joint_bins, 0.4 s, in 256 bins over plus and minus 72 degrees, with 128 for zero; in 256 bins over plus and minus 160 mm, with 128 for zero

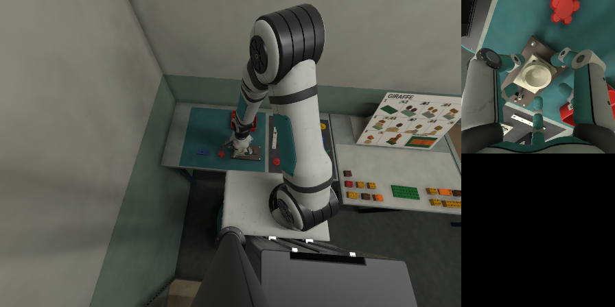R joints -28 38 132 0 10 48, 374 168 843, 0 0 -100, 94 -33 0, 74, tips 0 -45 146, 42 -14 146, 27 36 146, -27 36 147, -43 -14 147. Torso joints 768. Base. Camera -1 192 1689, 37 2 -93, 7 -100 0

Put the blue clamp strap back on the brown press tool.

109 127 118 127 139 173 120 128 128 128 128 128 128 128 128 128 128 128 128 128 128 128 128 128 128 128
